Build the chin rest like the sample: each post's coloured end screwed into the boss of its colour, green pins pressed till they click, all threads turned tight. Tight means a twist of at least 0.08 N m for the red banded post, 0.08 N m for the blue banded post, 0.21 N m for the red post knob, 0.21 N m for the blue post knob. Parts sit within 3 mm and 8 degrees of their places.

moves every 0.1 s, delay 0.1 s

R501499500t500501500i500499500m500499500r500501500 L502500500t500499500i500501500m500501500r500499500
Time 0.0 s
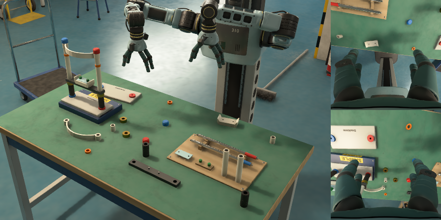C531 R469702681500600500588500453112t519434631i519566631m481566631r481434631e464658757 L545680646500600500412500547112t519566631i519434631m481434631r481566631e620639638

R509503496500496500500t500512500i500488500m500488500r500512500 L509503497501498500500t500488500i500512500m500512500r500488500
R521509489500490500500 L521508491502494499500
R536516480500482500500t500511499i500489499m500489499r500511499 L537515483504490498500t500489500i500511500m500511500r500489500
R549522472500475500500t500511499i500490499m500490499r500510499 L550520476506486498500t500489500i500511500m500511500r500489500
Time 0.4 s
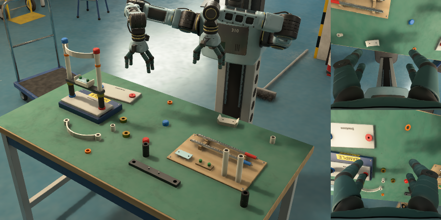C531 R472704679500600500591500458094t519445631i519556632m481556632r481444632e464658755 L548682645501600501410500544095t519555631i519444631m481444631r481556631e622640637

R558527467500470500500t500512500i500489500m500489500r500511500e505491456 L560525471507484497500t500489500i500511500m500511500r500489500
R564529464500467500500t500513500i500488500m500488500r500512500e509491447 L565527469508482497500t500489500i500511500m500511500r500489500
R566531463499465500500t500513500i500488500m500488500r500512500e513494442 L568529468509481497500t500489500i500511500m500511500r500489500
R567532462499465500500t500512500i500488500m500488500r500512500e517499438 L569529468509481498500t500489500i500511500m500511500r500489500
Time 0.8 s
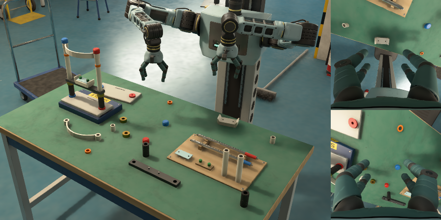C531 R490712668499600501600501490067t519460631i519543631m481543631r481457631e465655742 L567690635502600510404500527070t519542631i519456632m481456632r481544631e639646632

R568532462499465499500t500512500i500488500m500488500r500512500e522503437 L570529468509481498500t500490500i500511500m500511500r500489500
R568532461499465499500t500511500i500488500m500488500r500512500e528507435 L570529468509481499500t500495500i500505500m500505500r500495500
R568532461499464499500t500505500i500488500m500488500r500512500e534511436 L570529468509481499500t500497500i500505500m500505500r500495500
R568532461499464499500t500504500i500495500m500495500r500505500e539513439 L570530468509481499500t500497499i500504499m500504499r500496499
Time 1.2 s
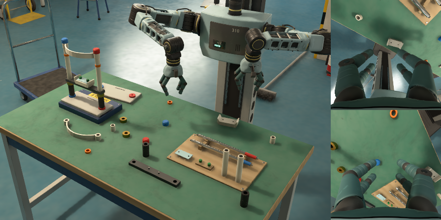C531 R512723655499600501595501530039t519474631i519529631m481529631r481471631e471655721 L589699624500598520400499505049t519532631i519466632m481466632r481534632e660655634

R567532462499464499500t500501500 L569530468509481499500t500492498i500511498m500511498r500489498
R567532462499465499500t500506499i500494498m500494498r500506498 L569530468509481500500t500497499i500504499m500504499r500496499
R565531463499466499500t500501500i500498500m500498500r500502500 L567528469508481501500t500502500i500499500m500499500r500501500
R561529465499468499500t500504499i500492498m500492498r500508498e554525458 L563526471507483501500t500504501i500497501m500497501r500503501
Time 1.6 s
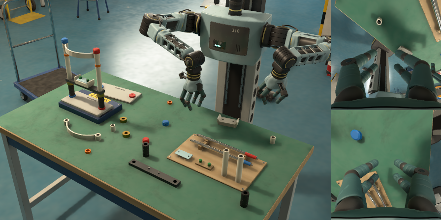C531 R533734641499600501576500565029t519478631i519523631m481523631r481477631e485661701 L612709613494595530401499483037t519527630i519473630m481473630r481527630e675664640

R553525470499472499500t500498501i500500501m500500501r500500501e550521468 L555523475506485501500
R544521475498476499500 L546519479505487501500
R531515483498483499500 L533513486503491500500
R517508491498490500500 L518507492
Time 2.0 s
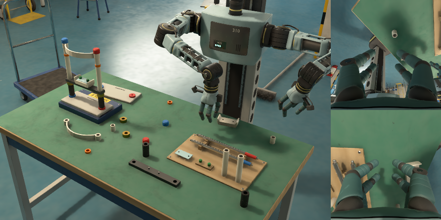C531 R551742631500600501552499585028t519477631i519522631m481522631r481478631e502668689 L629717604486592536406499467044t519530631i519470631m481470631r481530631e682669646

Ri500501500m500501500r500499500
R501500499
L500499501500500500500
R500500501
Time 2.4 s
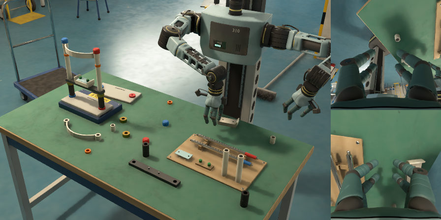C531 R554743629499600500547500588030t519477632i519523631m481523631r481477631e506670687 L632718603486592536407500464044t519530631i519470631m481470631r481530631e683669647

hold
R500499502 L500498502
R499495501e501496500 L499495502e499494499
R499488501e502489499 L499488502e499487499
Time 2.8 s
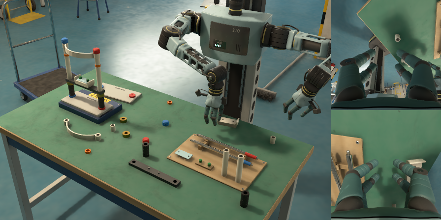C531 R554744629499600500547500588030t519477632i519523631m481523631r481477631e506670687 L633718603486592536407500464044t519530631i519470631m481470631r481530631e683669647

R499480501e502481499 L499480501e498479499
R500473502e501476500 L500472501e499476499
R500469502e501474500 L500468502e499473499
R500469501e501474500 L500469502e499473499
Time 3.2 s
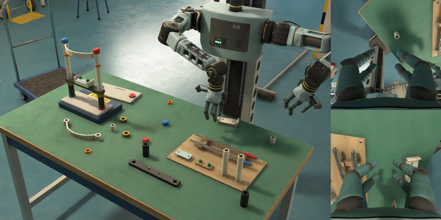C531 R554737629499600500547500588030t519477632i519523631m481523631r481477631e506665687 L632711603486592536407500464044t519530631i519470631m481470631r481530631e683664647

R499471501e501475500 L499471502e498473498
R499476501e501478499 L499476501e498476498
R499475501e501476499 L500474501e498475498
R500474501e502474499 L500474501e499473499
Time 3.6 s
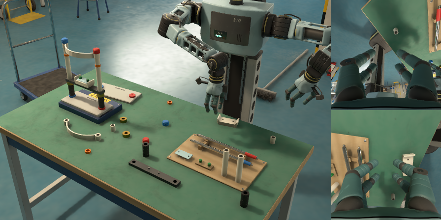C531 R554728629499600500547500588030t519477632i519523631m481523631r481477631e506656687 L632702603486592536407500464044t519530631i519470631m481470631r481530631e683656647

R500470502e502472499 L500470502e499471499
R500472502e501473499 L500472502e499472499
R500472502e501474499 L499472502e499472499
R499473501e502473499 L499473501e498472498
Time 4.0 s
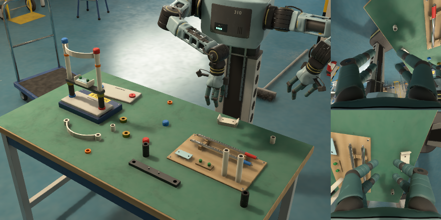C531 R554719629499600500547501588030t519477632i519523631m481523631r481477631e506647687 L632693603486592536407500464044t519530631i519470631m481470631r481530631e683647647

R499475501e502474499 L499475501e498472498
R499481501e502478499 L500480501e499476499
R500488502
R500495502
